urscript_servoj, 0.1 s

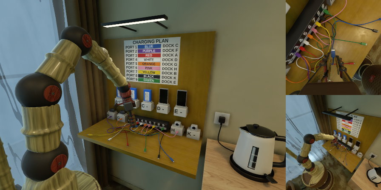R joints -3 5 30 96 -14 44 69, 588 -13 100, 11 -16 -98, -83 -56 0, 15. Torso joints 98. Base. Camera -181 -457 552, 87 42 -26, 43 -90 0
servoj([-0.0597, 0.0934, 0.5151, 1.6711, -0.2454, 0.7680, 1.2063])
rq_move(227)
set_torso([0.098])
set_base([0.000, 0.000, 0.0000])

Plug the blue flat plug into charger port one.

servoj([-0.1061, 0.1047, 0.5043, 1.6619, -0.2123, 0.7439, 0.9680])
rq_move(255)
set_base([0.000, 0.000, 0.0001])
